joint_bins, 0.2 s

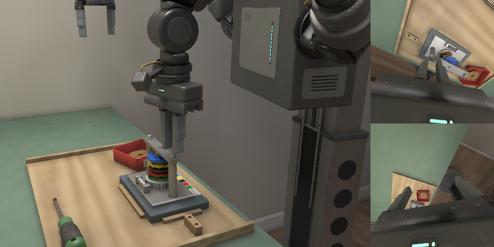R joints 144 19 -136 94 -64 48 -159, 529 -240 1169, 0 0 -100, -71 -70 0, 110. L joints 126 38 -125 127 -65 16 -159, 433 274 993, 0 0 -100, 45 -89 0, 20. Torso joints 706. Camera 589 906 1239, -26 -92 -30, -96 27 0

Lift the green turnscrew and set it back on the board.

128 128 128 128 128 128 128 255 129 129 132 128 124 130 182 46 128
